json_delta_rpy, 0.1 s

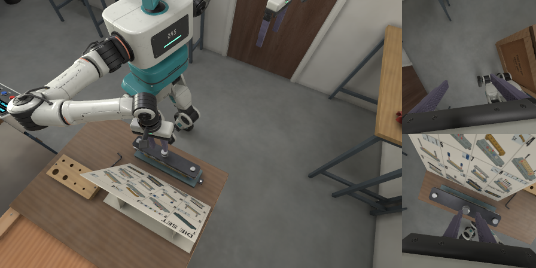R 372 -325 202, 0 0 -100, -88 -47 -1, 39. L 407 330 345, 0 0 -100, 0 -100 0, 128. Base. Camera 686 -488 910, -28 38 -88, 76 64 4

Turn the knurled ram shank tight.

{"right": {"position": {"x": -14.2, "y": -12.2, "z": 12.4}, "grip": 0.55}}
